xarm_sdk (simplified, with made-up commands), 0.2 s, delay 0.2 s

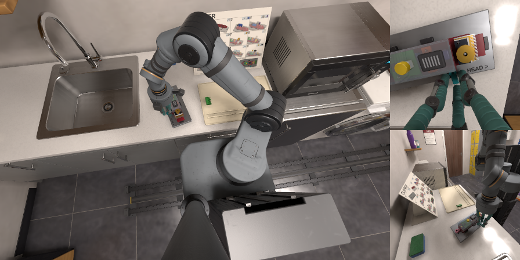R 396 248 40, 0 0 -100, -73 -68 0, 22. Base. Camera -5 161 766, 36 -5 -93, -15 -99 0
arm.set_servo_cartesian([396.0, 248.1, 40.5, -179.9, 0.1, -47.1])
arm.set_gripper_position(144)
base.move(0.0, 0.0, 0.0)

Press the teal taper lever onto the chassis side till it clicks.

arm.set_servo_cartesian([395.9, 247.6, 51.9, -179.9, 0.1, -47.1])
